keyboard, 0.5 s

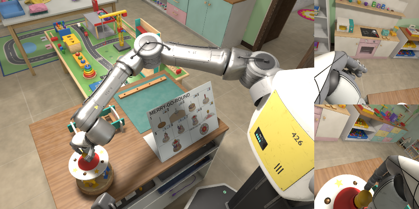R -275 780 431, 0 100 1, -93 0 38, 22, tips 14 24 134, 17 77 136, 7 47 80, -11 43 71. L -136 450 105, -24 67 70, 78 -30 55, 104, tips 9 10 133, 25 -112 135, 7 -113 135, -11 -113 131. Base. Camera 1009, 2 73 68, 100 -3 0

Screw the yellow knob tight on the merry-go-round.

R> w1 q39 x7 thumb 1 5 0 index 0 -6 0 L> w1
